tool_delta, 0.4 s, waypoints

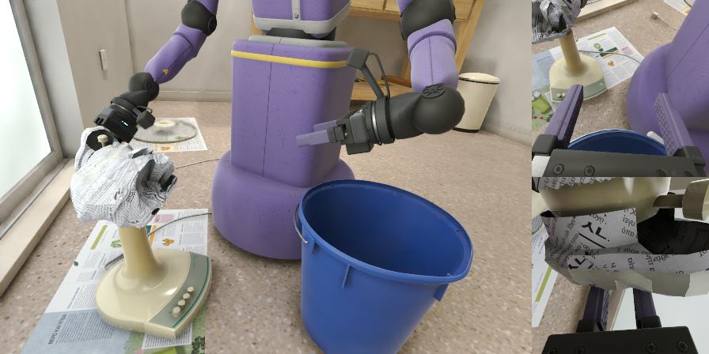R -329 248 547, -38 67 -64, -42 -74 -52, 20. L 91 147 465, -80 39 45, 49 0 87, 68. Camera 534, 3 45 89, 100 -7 0

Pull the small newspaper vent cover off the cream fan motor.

R482501484500500500480 L500500500
